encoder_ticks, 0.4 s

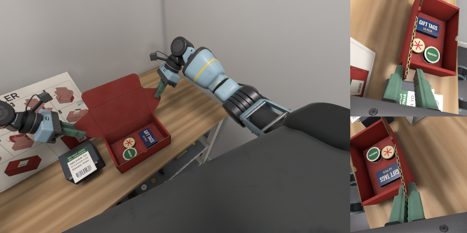R joints 76 18 -31 56 74 -97 -64, 606 -162 169, -9 61 -79, 99 -4 -14, 2. L joints 88 43 -78 83 107 -63 -46, 548 155 162, 1 -62 -78, -97 -19 14, 19. Torso joints 464. Base. Head -25 52. Camera 145 -32 615, 56 -26 -79, -42 -91 0
2908,2257,1698,2689,2891,941,1314,2,3052,2534,1161,2996,3269,1333,1529,19,464,0,0,2048,1763,2639

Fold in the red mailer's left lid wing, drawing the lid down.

2907,2257,1697,2690,2889,943,1317,0,3053,2534,1161,2996,3269,1333,1529,11,464,0,0,2048,1764,2639
